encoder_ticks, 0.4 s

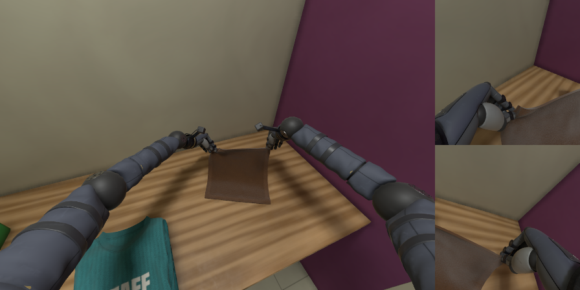R joints 63 34 -63 73 40 -62 47, 712 -236 181, 5 5 -100, 99 -14 4, 0, tips 17 45 123, 23 52 126, 3 45 124, -13 47 121, -28 49 109. L joints 65 11 -72 38 94 -30 14, 746 16 134, -3 -61 -79, -100 9 -4, 0, tips 19 -40 124, 22 -51 126, 4 -47 125, -13 -47 122, -28 -49 109. Torso joints 782. Base. Head 0 41. Camera 134 0 702, 75 0 -66, 0 -100 0
2764,2440,1328,2877,2507,1344,2584,0,17,45,123,23,52,126,3,45,124,-13,47,121,-28,49,109,2784,2176,1226,2480,3118,1708,2206,0,19,-40,124,22,-51,126,4,-47,125,-13,-47,122,-28,-49,109,782,0,0,2048,2048,2519

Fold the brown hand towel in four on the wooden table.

2727,2455,1325,2914,2451,1372,2631,0,21,81,101,18,26,113,5,36,119,-13,47,121,-28,50,109,2749,2161,1291,2440,3178,1695,2040,0,20,-78,102,18,-26,113,6,-35,118,-13,-47,122,-28,-49,109,782,0,0,2048,2048,2519
